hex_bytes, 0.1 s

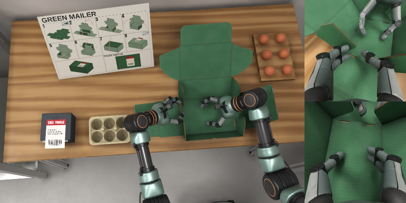R 228 1299 336, -61 79 -5, -21 -10 97, 56, tips 0 -37 145, 12 35 146, -12 36 146. L 111 1272 353, 72 57 39, 43 6 -90, 27, tips 0 23 146, 12 -22 147, -12 -21 146. Base. Camera 1322, 0 96 29, 100 0 0

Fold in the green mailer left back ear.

80080080080080080088E8008008008008008008008008008217FD86E80D8007F8CA3800800800800800800800800800800800800
